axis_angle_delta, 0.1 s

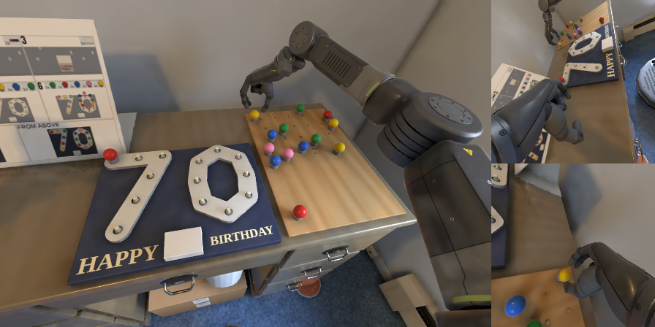R 739 -216 60, 0 0 -100, 65 76 0, 37, tips 15 21 124, 24 73 125, 6 73 125, -10 40 66, -21 39 60. L 440 343 153, 0 0 -100, -47 88 0, 32, tips 16 -15 108, 16 -79 109, 6 -44 74, -10 -40 66, -21 -39 59. Base. Head -15 33. Camera 224 -22 411, 62 -22 -75, -25 -97 8

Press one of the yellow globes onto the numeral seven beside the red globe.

right position: -0.1 0.0 -1.0; gripper: 2.8; thumb: 0.0 0.5 0.0; index: 0.0 -0.4 0.0; middle: 0.0 -0.5 0.0; ring: 0.0 0.0 0.0; little: 0.0 0.0 0.0
left position: 0.0 0.0 0.0; gripper: 3.2; thumb: 0.0 0.0 0.1; index: 0.0 -0.1 0.0; middle: 0.0 0.0 0.0; ring: 0.0 0.0 0.0; little: 0.0 0.0 0.0
base: 0.0 0.0 0.0
head: 0.1 -0.1
